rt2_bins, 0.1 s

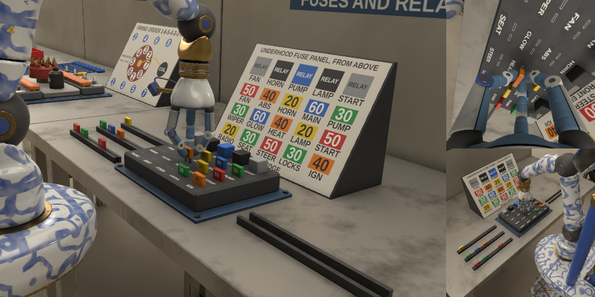R 417 -36 955, -6 -1 -100, 100 -2 -6, 4, tips 0 -13 146, 6 6 143, -5 6 144. Base. Camera -113 -846 1258, 58 76 -29, 80 -60 3

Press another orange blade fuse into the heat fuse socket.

0 128 128 125 128 128 128 255 128 128 128 128 128 128 128 128 128 128 128 128
